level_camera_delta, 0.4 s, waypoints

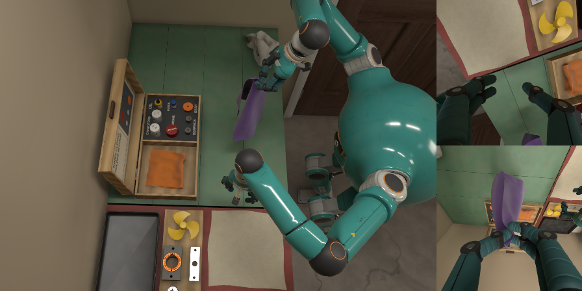R 162 964 673, -43 90 3, 9 7 -99, 0, tips 0 -4 141, 12 6 144, -12 5 143. L 116 1193 419, -1 100 0, -91 0 41, 43, tips 0 31 146, 12 -29 147, -12 -30 147. Base. Camera 2126, 4 90 44, 100 -4 0

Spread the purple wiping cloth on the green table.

R498501494498504500500t500522485i500481490m500482490 L500500500500500500501t500500500i500500500m500501500 B500500500
